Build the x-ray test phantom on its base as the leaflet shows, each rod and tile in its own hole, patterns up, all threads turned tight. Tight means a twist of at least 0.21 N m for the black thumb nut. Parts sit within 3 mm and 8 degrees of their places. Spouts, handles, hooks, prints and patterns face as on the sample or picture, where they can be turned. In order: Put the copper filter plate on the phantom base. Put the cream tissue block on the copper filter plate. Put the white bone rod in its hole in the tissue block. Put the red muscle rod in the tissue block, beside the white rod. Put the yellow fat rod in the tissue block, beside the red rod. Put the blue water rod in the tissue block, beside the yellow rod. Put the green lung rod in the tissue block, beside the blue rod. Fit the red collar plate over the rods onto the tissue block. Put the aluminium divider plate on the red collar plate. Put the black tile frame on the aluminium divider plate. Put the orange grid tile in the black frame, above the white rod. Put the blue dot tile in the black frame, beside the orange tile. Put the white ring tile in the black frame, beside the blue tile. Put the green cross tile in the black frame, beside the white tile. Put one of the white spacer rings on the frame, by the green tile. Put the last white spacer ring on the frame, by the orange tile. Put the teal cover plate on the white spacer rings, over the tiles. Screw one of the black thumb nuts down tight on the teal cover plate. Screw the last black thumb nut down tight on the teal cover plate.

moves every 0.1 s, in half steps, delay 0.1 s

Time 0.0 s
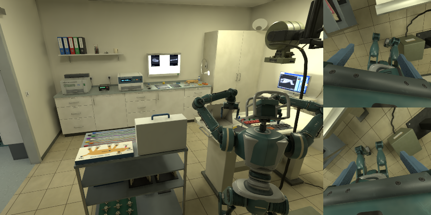C519 R719647560501600501597500477110e778605514 L642639575500600500597500477110e571601555

hold
R500496500 L500496500
R500488500e500488500 L500488500e500488500
R500476500e500474500 L500476500e500474500
R500466500e500464500 L500466500e500464500
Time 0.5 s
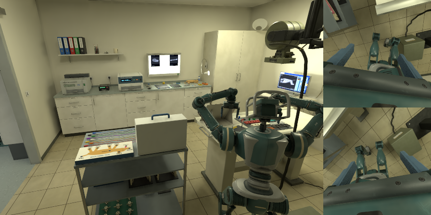C519 R719644560500600501597500477110e778603514 L643636575500600500597500477110e571598555

R500456500e500460500 L500456500e500460500
R500450500e498456501 L500450500e502456499
R500452500e498456501 L500452500e502456499
R500456500e500458500 L500458500e500458500
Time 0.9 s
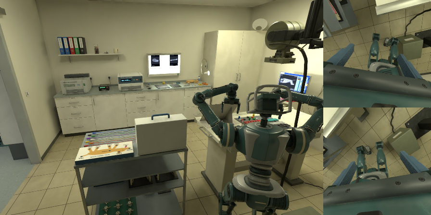C519 R719633560500600501597500477110e777593514 L642626575500600500597500477110e572589555

R500460500e500458500 L500460500e500460500
R500460500e500460500 L500460500e500460500
R500460500e500460500 L500458500e500460500
R500458500e500460500 L500458500e500460500
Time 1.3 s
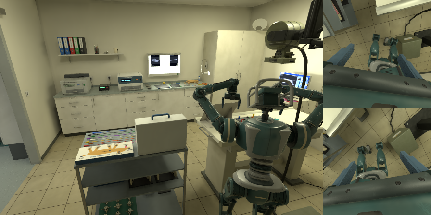C519 R719624560500600501597500477110e777584514 L642617575500600500597500477110e572580555

R500462500e500460500 L500462500e500460500
R500462500e500460500 L500464500e500460500
R500462500e500460500 L500462500e500460500
R500460500e500460500 L500460500e500460500
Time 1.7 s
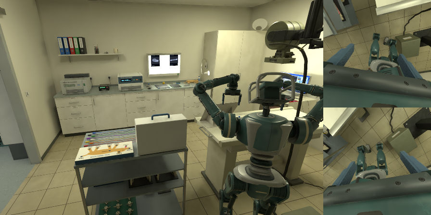C519 R719615560500600501597500477110e777575514 L642608575500600500597500477110e572571555

R500460500e500460500 L500460500e500460500
R500460500e500460500 L500460500e500460500
R500462500e500460500 L500462500e500460500
R500466500e503462501 L500464500e498462501
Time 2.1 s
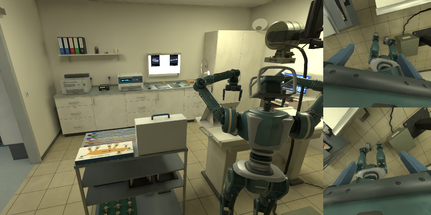C519 R719606560500600501597500477110e777566514 L642599575500600500597500477110e572562555

R500474500e503464501 L500474500e497464502
R500486500e503478501 L500486500e498478501
hold
hold
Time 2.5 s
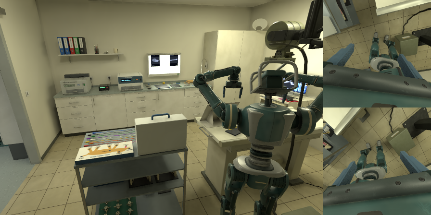C519 R719603560501600501597500477110e778561515 L642596575500600500597500477110e571557555

hold
hold
hold
R500498500 B500501502
B499502508
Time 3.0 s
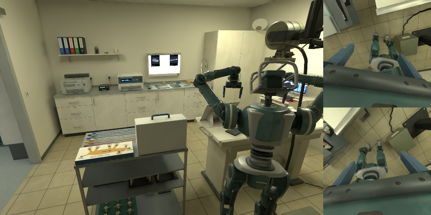C519 R719603560500600501597500478110e778562515 L642595575500600500597500477110e571557555

B498505518
B498508528
B497511537
B496514546
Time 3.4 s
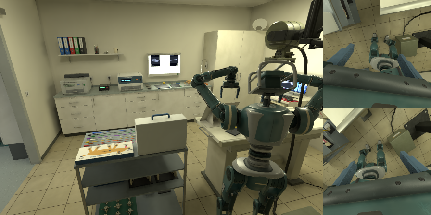C519 R710603564500600501599500485110e772562523 L632595573500600500599500485110e563557547

B495516554
B494518561
B494519567
B493520572
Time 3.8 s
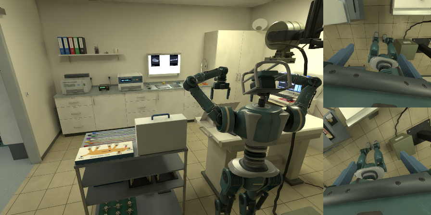C519 R687603570500600501600500504110e756562542 L609595564500600500600500503110e546557527

B493522576
B493523578
B492523579
B492522579
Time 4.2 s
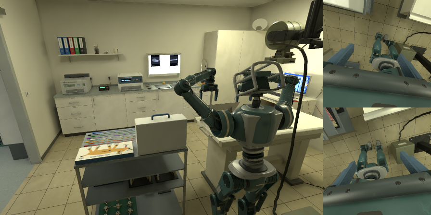C519 R657603572500600501596500527110e731561560 L583596548500600500596500527110e530557496

B492522578
B493522575
B493521571
B494519566
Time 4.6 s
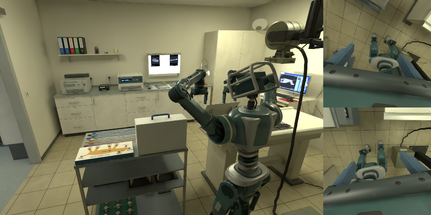C519 R629603566500600501587500549110e702561572 L562596526500600500588500548110e522557464

B494517560
B495515553
B496513545
B497510536
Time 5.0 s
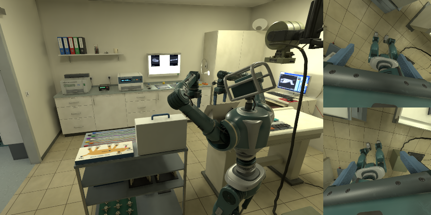C519 R609603558500600501578500563110e681561577 L550595508500600501578500562110e521557440

B498507526
B499505517
hold
B502501505
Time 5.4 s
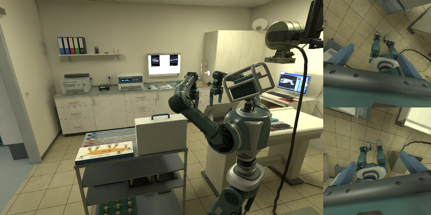C519 R603603555500600501574500567110e674561577 L547595501500600501575500567110e522557431

B505503511
B508506521
B511509530
B515512539
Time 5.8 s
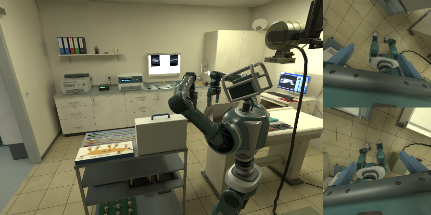C519 R595603554499600501570500571110e664562581 L541595497500600500571500571110e521557426

B518514547
B520516554
B523518560
B525520566
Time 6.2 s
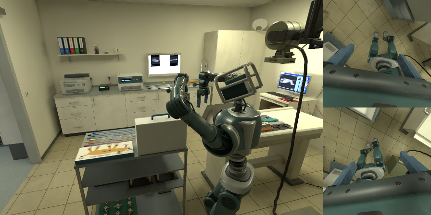C519 R570603549499600501558500582110e634562586 L527595484500600500558500581110e518557411

B526521571
B527522575
B529523577
B530524579
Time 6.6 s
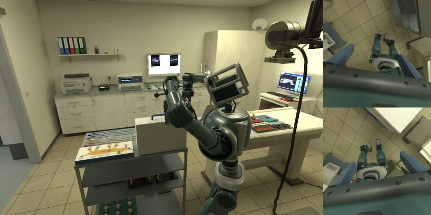C519 R539603536499600501538500593110e592562586 L511595463500600500538500592110e519557389

B530525580
B529524580
B529524578
B528523576
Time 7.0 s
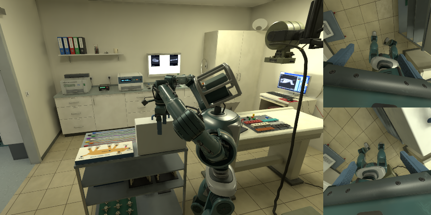C519 R508603513499600500514500599110e548561576 L499595436500600500515500599110e525557366

B527522573
B525520568
B523519562
B521517556
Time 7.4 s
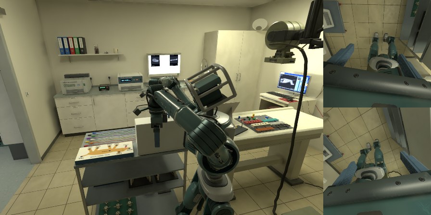C519 R487603489499600500493500600110e514561558 L495596411500600500493500600110e535557349

B519514550
B516512543
B513510534
B510507525
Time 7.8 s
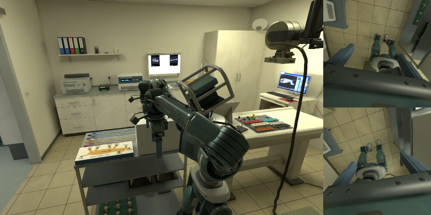C519 R477603471499600500480500598110e494561543 L495596395500600500480500598110e543557339

B506504516
B503502507
hold
hold
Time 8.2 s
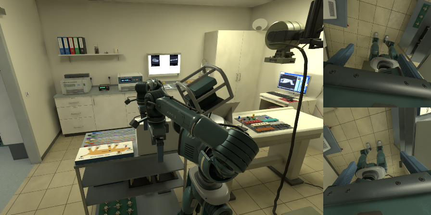C519 R475603467499600500477500597110e489561539 L496595392500600500477500597110e545557336

hold
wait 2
B502500500
B507499500
B513498500
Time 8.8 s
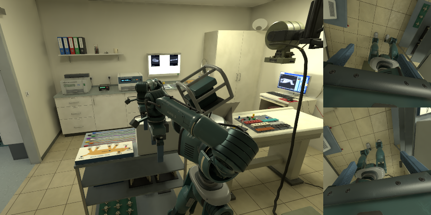C519 R475603467499600500477500597110e488562540 L495595392499600500477500597110e544557336

B520498501
B525498501
B531497501
B536496501
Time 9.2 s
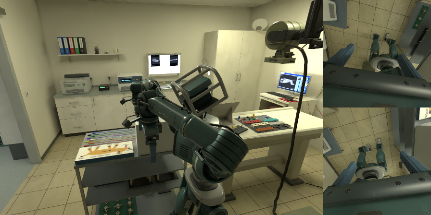C519 R466603466499600500477500597110e478562538 L486595390499600500477500597110e533557335

B541495502
B546495502
B550495502
B554494501
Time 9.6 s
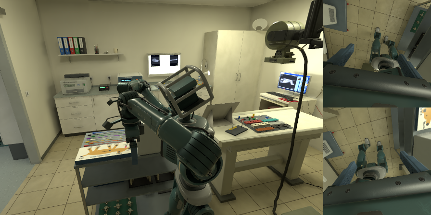C519 R447603463499600500476500597110e457562535 L467595388499600500477500597110e514557332

B558494502
B561494502
B564493502
B567492502
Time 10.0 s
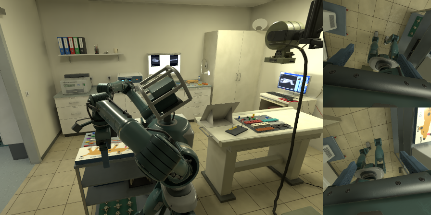C519 R420603459499600500476500597110e430562531 L442595384500600500476500597110e488557329

B569493502
B570493503
B571492503
B572492502
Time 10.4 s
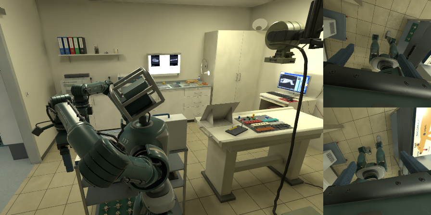C519 R390603454499600500475500597110e398562526 L411595379500600500475500597110e458557324

B572492502
B572493502
B571493503
B569493503
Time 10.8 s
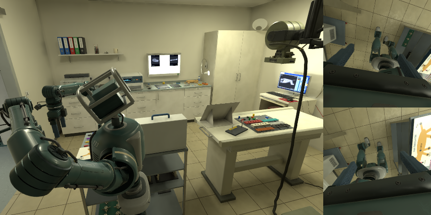C519 R358603449499600500474500597110e366562521 L380595374500600500475500597110e427557319

B567492502
B565493502
B562493502
B558494502
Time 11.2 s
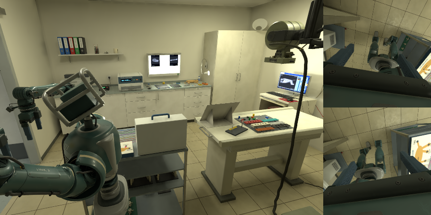C519 R328603444499600500474500596110e337562516 L351595369500600500474500597110e399557315

B555494502
B551495502
B547495501
B542495501
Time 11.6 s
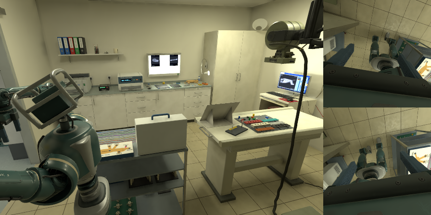C519 R304603439499600500473500596110e313562512 L328595365500600500473500596110e377557311

B537496501
B531497501
B526497501
B521498501
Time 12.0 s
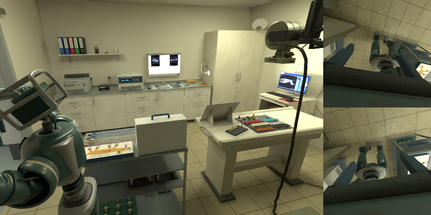C519 R289603436499600500473500596110e299562509 L312596362500600500473500596110e363557309

B515498501
B509499500
hold
B503500496
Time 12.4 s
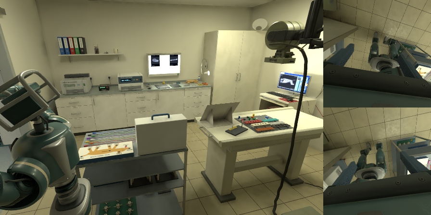C519 R283603435499600500473500596110e294562508 L307596361500600500473500596110e358557308

B507500490
B513500483
B518500476
B523499469
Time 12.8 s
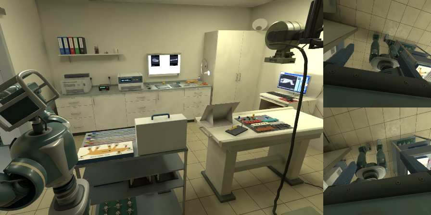C519 R280603438499600500476500597110e294561511 L301595362499600500477500597110e348557307

B527499463
B532499458
B536499452
B540498446
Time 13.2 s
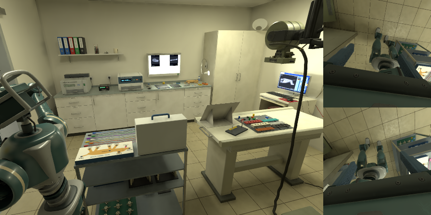C519 R271603446499600500488500599110e293562517 L282595368499600500488500599110e321557308

B543497441
B547497436
B550497432
B553497428
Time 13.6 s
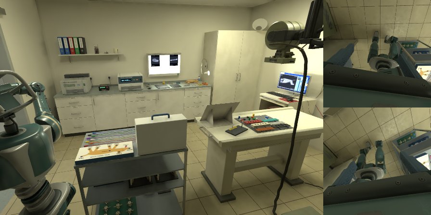C519 R258603460499600500507500600110e293562527 L255595382500600500507500600110e279557317

B555496425
B557496423
B558495421
B559495418
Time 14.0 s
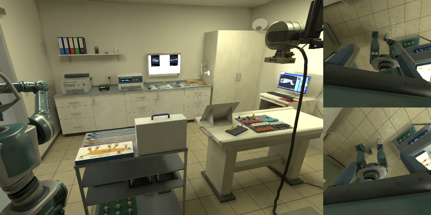C519 R245603482499600501530500595110e295562538 L224595406500600500530500595110e233557337

B560495417
B561496417
B561496417
B561495417
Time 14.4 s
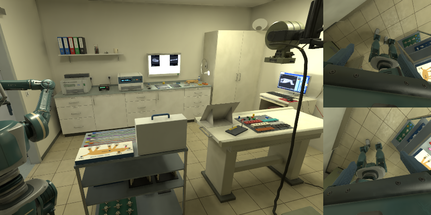C519 R238603508499600501553500585110e300562550 L199595440500600500553500585110e189557371

B560495419
B558496421
B557496422
B555496425
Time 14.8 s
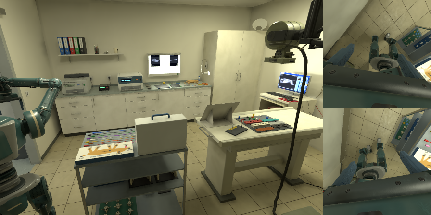C519 R237603534500600501572500569110e308562559 L182595478500600500573500569110e157557414

B552496429
B549497433
B546497436
B543498441
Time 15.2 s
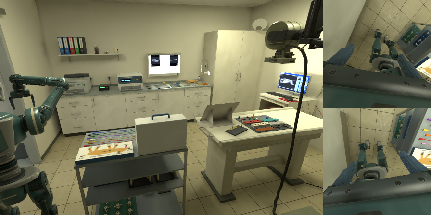C519 R242603556500600501585500552110e317562566 L177595514500600500586500552110e138557455

B540498446
B536499452
B531499458
B526499464
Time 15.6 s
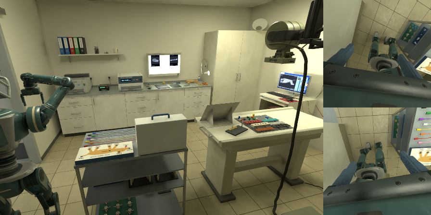C519 R249603572500600501593500538110e324562569 L177596541500600500593500537110e130557487

B522499470
B517500476
B512500483
B508500490
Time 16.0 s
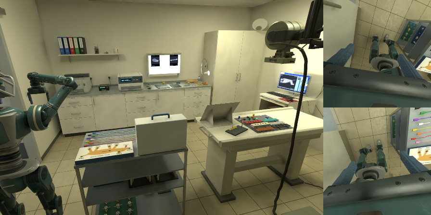C519 R254603580500600501596500529110e327562570 L180596555500600500596500529110e128557503

hold
B505500500
B513500500
B523500500
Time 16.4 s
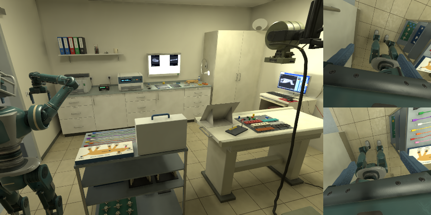C519 R254602581500600501596500528110e327561573 L180595557500600501596500528110e127557507

B531500500
B539500500
B546500500
B552500501
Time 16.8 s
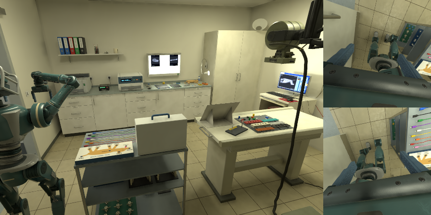C519 R250603596500600501596500528110e322561589 L176595571500600501596500528110e123557522

B557500501
B562500501
B565500500
B567500500
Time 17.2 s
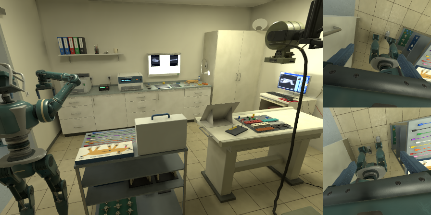C519 R242603621500600501596500529110e314562615 L168595596500600501596500528110e115557548

B568500501
B569500501
B568500501
B565500501
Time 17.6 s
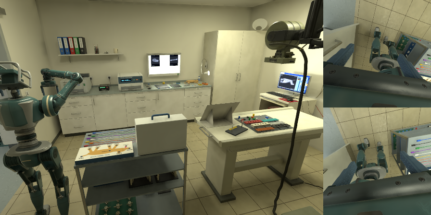C519 R233603650500600501596500529110e306562644 L159595626500600500596500528110e106557577

B562500501
B558500500
B552500500
B546500500
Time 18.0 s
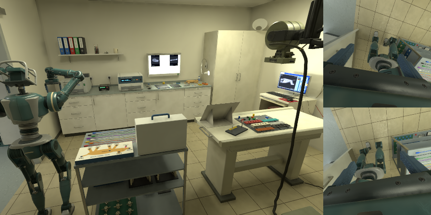C519 R226603676500600501596500529110e298562669 L151595651500600500596500529110e099557601

B539500501
B532500501
B523500500
B515500500
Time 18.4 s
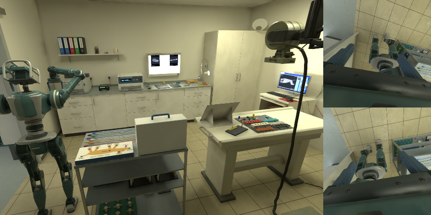C519 R221603692500600501596500529110e294562683 L147596667500600500596500529110e095557615

hold
hold
hold
hold
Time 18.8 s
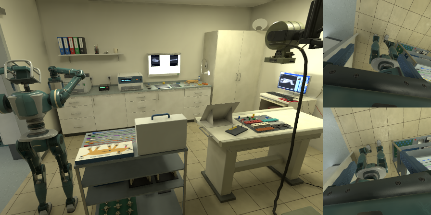C519 R220603694500600501596500529110e293562684 L146595669500600500596500529110e094557616

hold
hold
B502500497
B507500491
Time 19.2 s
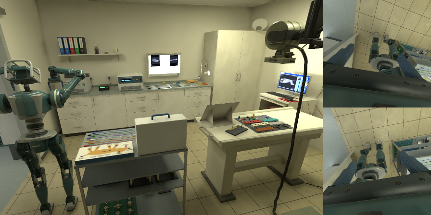C519 R220603694500600501596500529110e294562684 L146595669500600500596500529110e094557617

B513500485
B519499478
B524499472
B530499465
